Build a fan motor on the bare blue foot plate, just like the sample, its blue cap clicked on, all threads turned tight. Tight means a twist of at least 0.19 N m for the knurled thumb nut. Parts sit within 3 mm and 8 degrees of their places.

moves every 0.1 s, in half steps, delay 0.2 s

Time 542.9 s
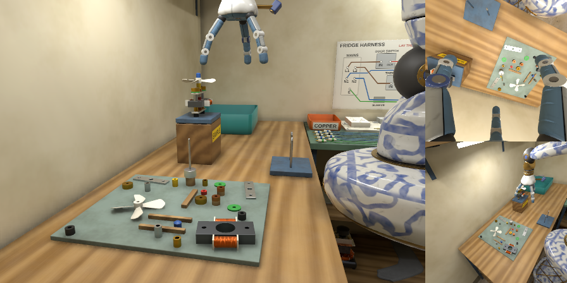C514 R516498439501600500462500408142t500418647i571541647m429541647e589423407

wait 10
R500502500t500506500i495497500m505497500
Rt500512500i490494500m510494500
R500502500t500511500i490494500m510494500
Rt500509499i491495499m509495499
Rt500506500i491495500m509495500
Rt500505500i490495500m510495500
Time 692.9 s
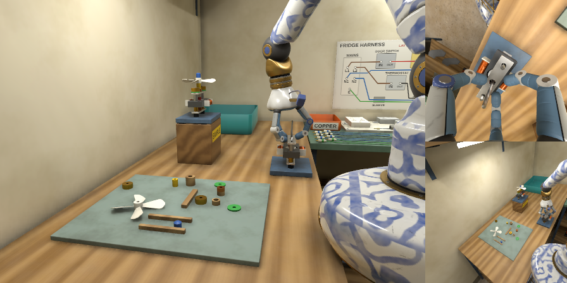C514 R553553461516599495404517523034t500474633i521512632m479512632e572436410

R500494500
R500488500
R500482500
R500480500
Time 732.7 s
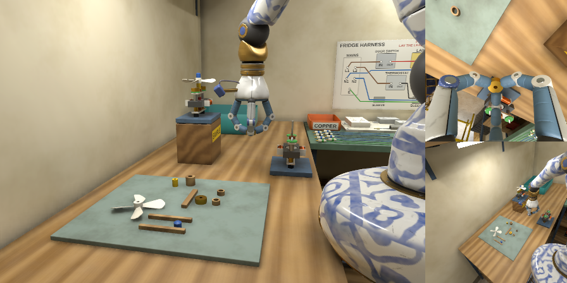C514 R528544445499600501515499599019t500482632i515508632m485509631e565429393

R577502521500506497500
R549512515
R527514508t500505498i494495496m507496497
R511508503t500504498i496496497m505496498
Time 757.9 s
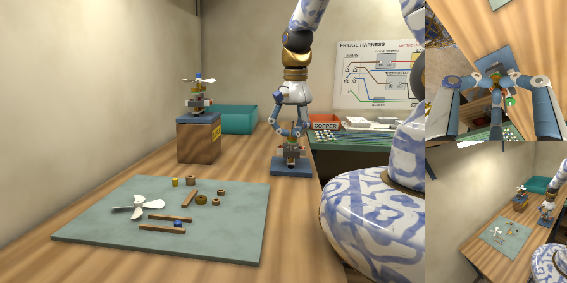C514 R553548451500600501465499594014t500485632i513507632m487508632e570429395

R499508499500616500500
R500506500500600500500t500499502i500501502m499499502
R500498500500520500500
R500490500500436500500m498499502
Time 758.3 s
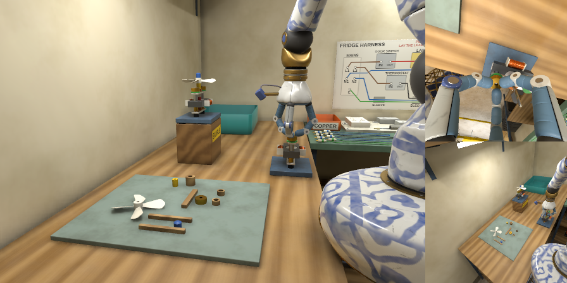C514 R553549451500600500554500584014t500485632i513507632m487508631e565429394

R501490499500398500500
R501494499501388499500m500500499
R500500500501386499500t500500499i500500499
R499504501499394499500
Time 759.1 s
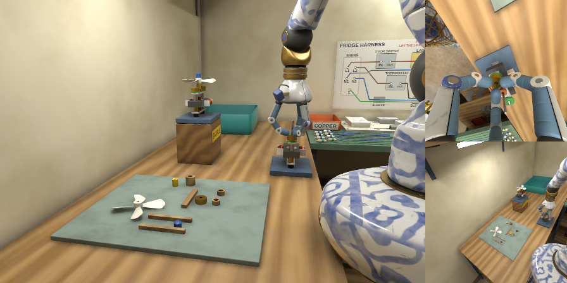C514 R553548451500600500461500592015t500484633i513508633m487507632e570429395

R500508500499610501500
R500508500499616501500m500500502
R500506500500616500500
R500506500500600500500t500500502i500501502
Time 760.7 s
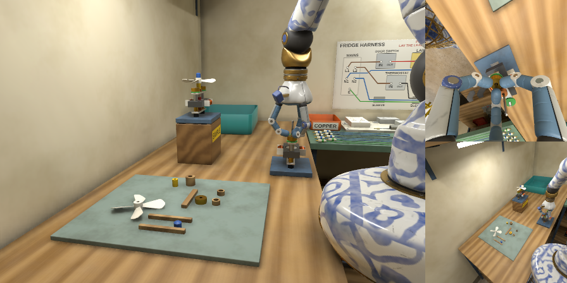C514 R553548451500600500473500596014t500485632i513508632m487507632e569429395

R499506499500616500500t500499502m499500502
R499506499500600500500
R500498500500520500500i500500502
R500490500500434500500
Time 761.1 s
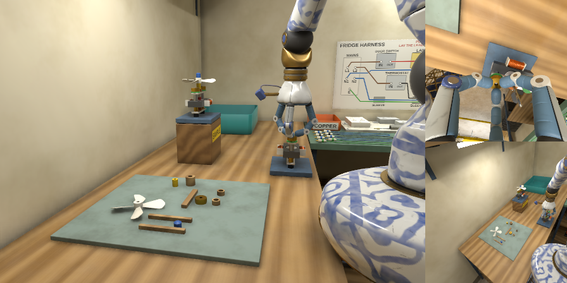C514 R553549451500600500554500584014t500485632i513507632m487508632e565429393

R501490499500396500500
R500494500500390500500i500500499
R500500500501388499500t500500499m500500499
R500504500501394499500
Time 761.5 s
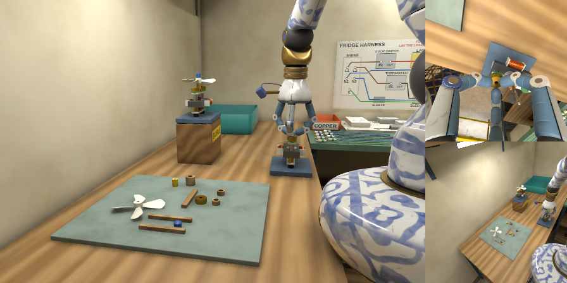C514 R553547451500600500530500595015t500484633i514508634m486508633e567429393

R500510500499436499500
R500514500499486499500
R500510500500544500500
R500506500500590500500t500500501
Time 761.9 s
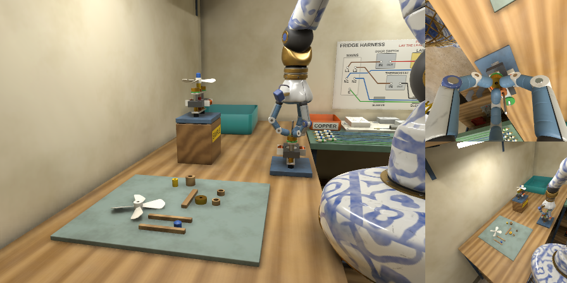C514 R553548451500600500461500592015t500484633i513507632m487507632e569429395

R500506500499612501500m500500501
R500506500499616501500i499501502
R500506500500616500500t500500502
R500506500500606500500m499500502
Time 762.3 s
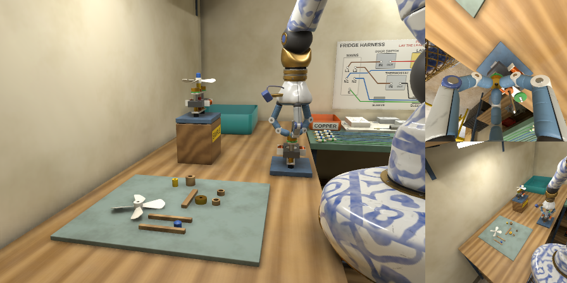C514 R553549451500600500514500599014t500485632i514507632m487508632e566429394

R500506500500568500500
R500508500500526500500t500499502i500502502m499500502
hold
hold
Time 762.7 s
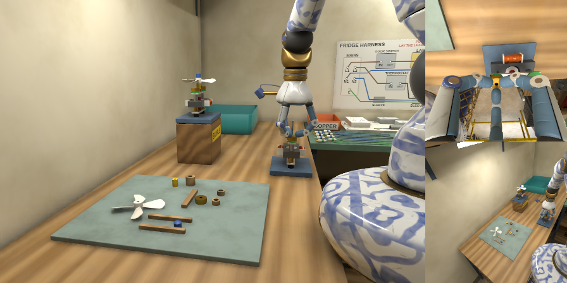C514 R553548451500600500573500568013t500486632i513507632m487508632e563430393

R500498500500454500500
R500490500500406500500t500498502
R501490499501390499500m499500501
R501496499501388499500t500500499i500499499m500500499
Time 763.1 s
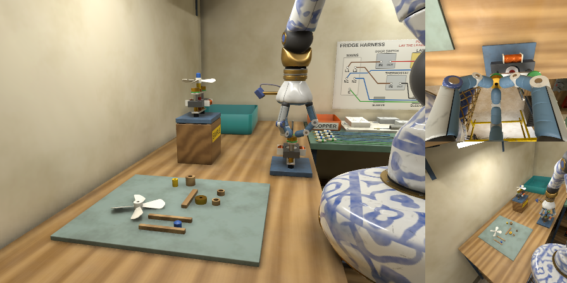C514 R553548451500600500573500568013t500486632i513507632m487507632e564430393

R500502500500386500500
R501504501499394499500
R500508500500436500500
R499514501500486500500
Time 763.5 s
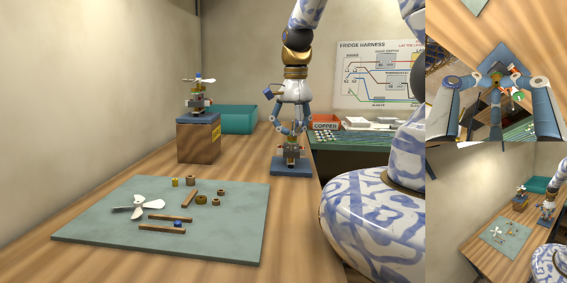C514 R553547451500600500488500599015t500484633i513508633m486508633e568428394

R500512500500544500500
R500508500500590500500
R500508500499612501500i501501501m500500501
R500508500499616501500
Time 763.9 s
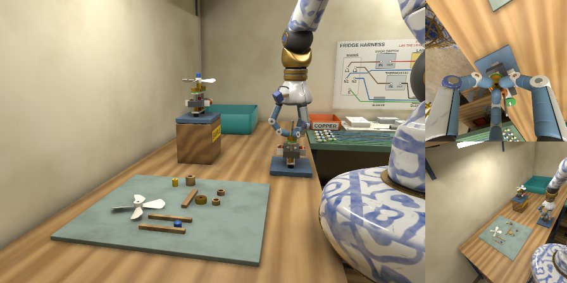C514 R553549451500600500466500594014t500485632i513507632m487507632e568429395

R499508499500616500500
R499506499500600500500t500499502m499500502
R500498500500520500500i500502502
R500490500500436500500
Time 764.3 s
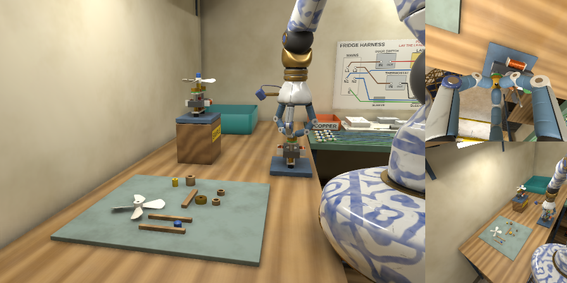C514 R553549451500600500554500584014t500485631i513507632m487508631e564430393

R500490500500396500500i500500501m499500502
R500494500501388499500i500499500m500499500
R500500500501388499500t500500499i500499499m500500499
R500504500499394499500
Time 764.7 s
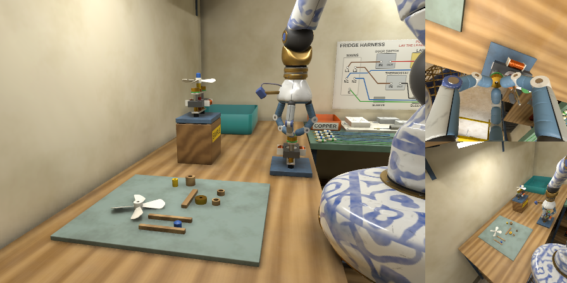C514 R553547451500600500530500595015t500484633i513509633m486508634e566429393

R501510501499434499500
R500514500500486500500
R500510500501546501500
R500508500500592500500t500500501m500500501
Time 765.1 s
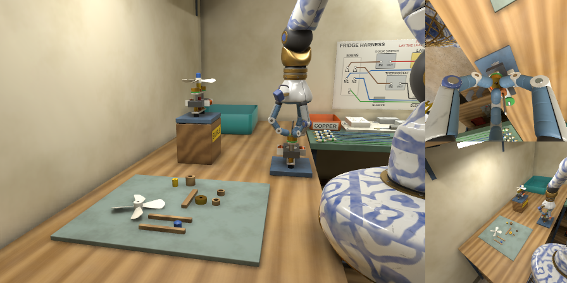C514 R553548451500600500461500592015t500484632i513508633m486508633e569429395

R499508499499612501500
R499506499499614501500i500501502
R499506499500616500500
R499506499500600500500t500499502m499499502
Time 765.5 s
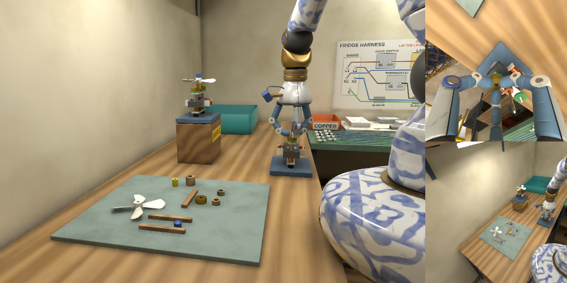C514 R553549451500600500514500599014t500485631i513507631m487508631e566429394

R500498500500520500500
R500490500500436500500i500501502
R500490500500396500500
R500494500500388500500i500500499
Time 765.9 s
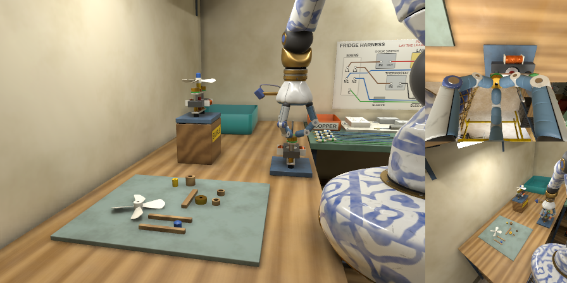C514 R553548451500600500564500577014t500485633i513508633m487508633e563430393

R500500500501388499500t500500499m501500499
R500504500501394499500
R500510500500434500500
R500514500500486500500
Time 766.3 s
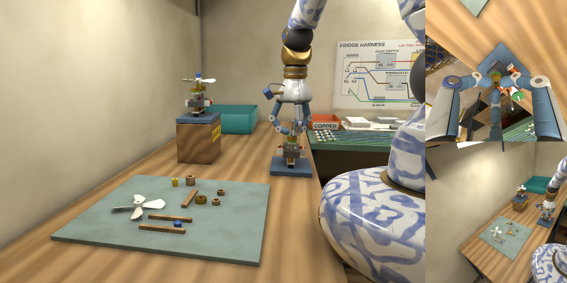C514 R553547451500600500488500599015t500485633i513508633m486507633e568429393

R500510500500546500500
R500508500499592501500
R500506500499610501500i500500501m499500501
R499506499499616501500t500499502
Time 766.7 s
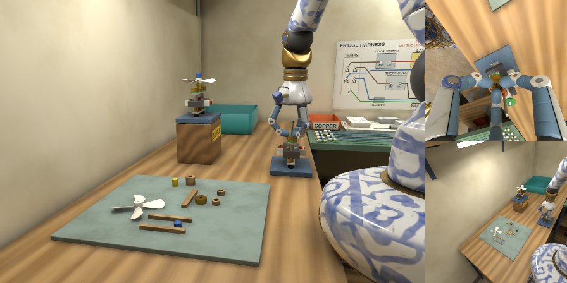C514 R553549451500600501474499596014t500485632i513507632m488508632e568429394

R499506499499616501500i500501502
R499504499499600499500m498500502
R499496499499520499500t500499502
R500490500500436500500m498500502
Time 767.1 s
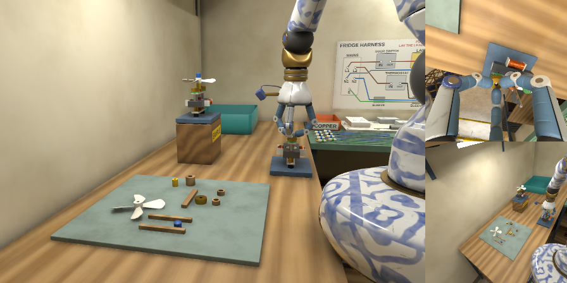C514 R553549451499600500554500584014t500485632i513507632m488508631e564430393

R503490500500398500500m499500501
R500494500501388499500m501500500
R500500500501386499500t500500499i500499499m501500499
R500504500500394500500
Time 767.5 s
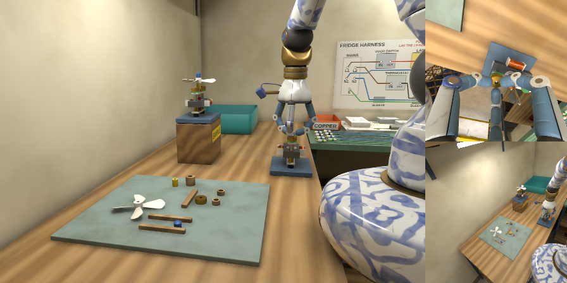C514 R553547451500600500531500595016t500484634i514508633m486508633e565429393

R500510500500434500500
R500514500500486500500
R500510500500546500500
R500508500499592501500
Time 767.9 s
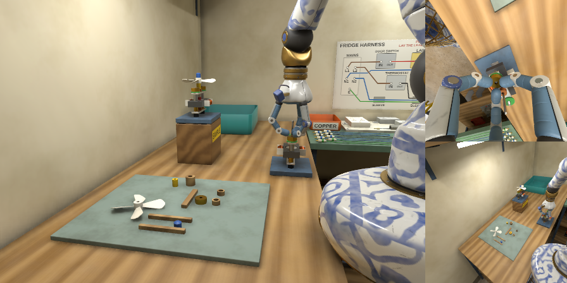C514 R553548451500600500461500592015t500485633i513507633m487508633e568429394

R500506500499612501500t500500501i500501501
R500506500500616500500
R499506499500616500500m499500502
R499506499499608501500t500500502
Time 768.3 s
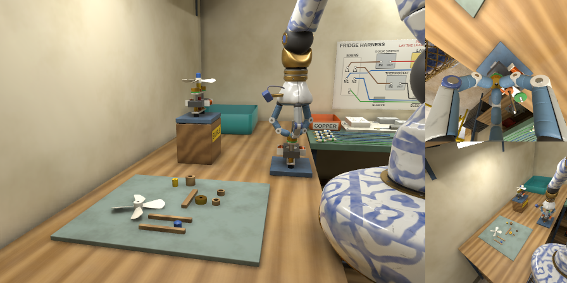C514 R553549451500600500514500599014t500485632i514507632m487508632e566429394

R500506500500568500500i499501502
R500506500500526500500t500499502m498499502
hold
Ri500501502m498499502
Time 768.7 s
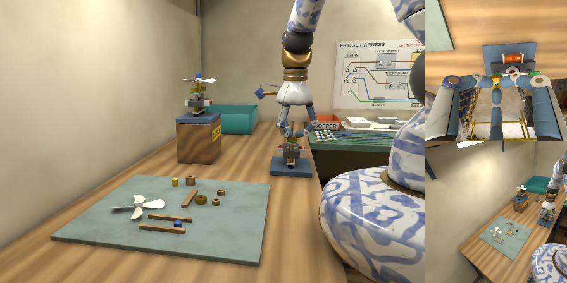C514 R553549451500600500575500566014t500485632i513507632m488508632e562430392

Ri500502502
R500506500500494500500
R500500500500454500500t500498502
R501492499499410499500i501502502m498500502
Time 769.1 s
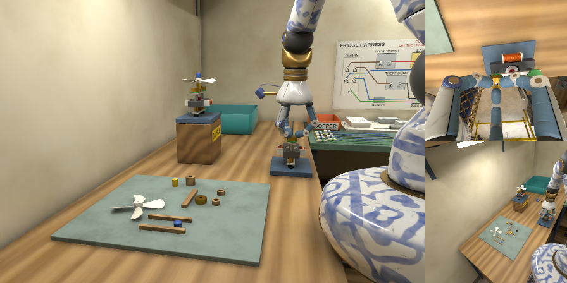C514 R553549451500600500576500564013t500485632i513507632m487508632e562430392

R501492499501392499500
R500496500501388499500t500500499i501499499m500501499
R500500500500386500500t500501499m501500499
R500504503500396500500t500501499m501500499
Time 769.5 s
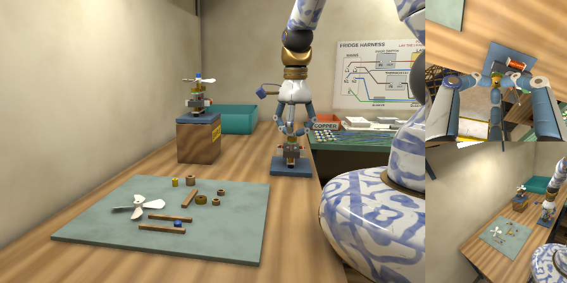C514 R553548451500600500530500595016t500484634i513509634m486507634e565429393

R500510500500436500500
R500514500500486500500
R500512500500544500500
R499510499499590499500
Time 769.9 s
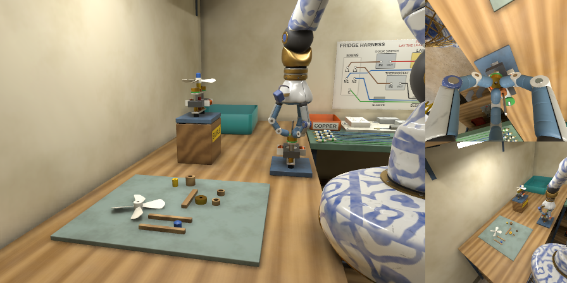C514 R553548451500600500461500592015t500485633i513508633m486507633e568429394

R499510499497612500500m500500501
R499510499499616501500
R499508499500616500500
R499508499500600500500t500499502
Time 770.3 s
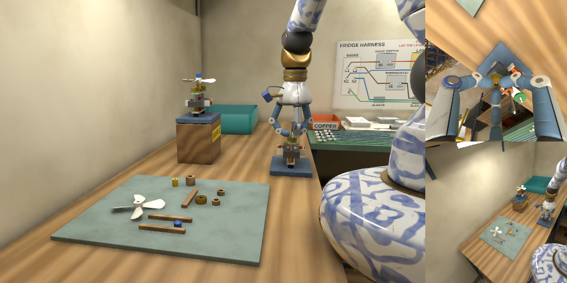C514 R553549451500600500514500599014t500485632i513507632m487508632e565429394

R500498500500520500500i500500502m499500502
R500490500500436500500
R500490500500398500500i500500501
R500496500500388500500
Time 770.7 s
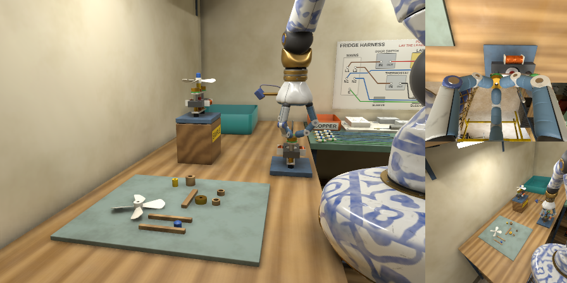C514 R553549451500600500568500573014t500486632i513508632m487508632e562430393

R500500500501386499500t500500499i500500499m500500499
R500504500501394499500
R500510500500434500500
R500514500500486500500
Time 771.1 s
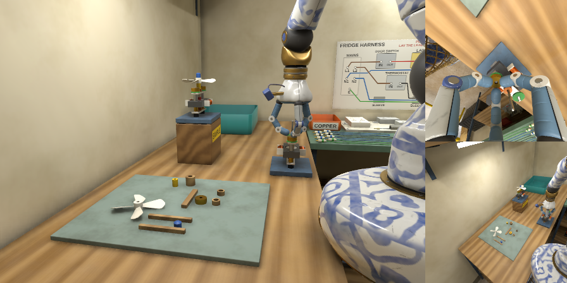C514 R553548451500600500488500599015t500485633i513508633m486508633e567429393

R500510500500546500500
R500508500499592501500m500500501
R500508500499612501500
R499508499499614501500t500499502i500501502
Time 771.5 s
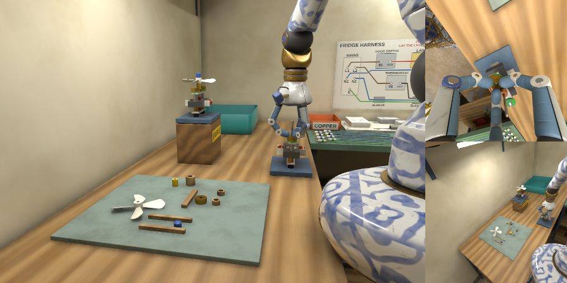C514 R553549451500600501473499596014t500485631i514507632m487508631e567429394

R499508499500614500500
R499506499499602499500m499499502
R499498499500520500500i499502502
R500490500500436500500t500498502m499499502
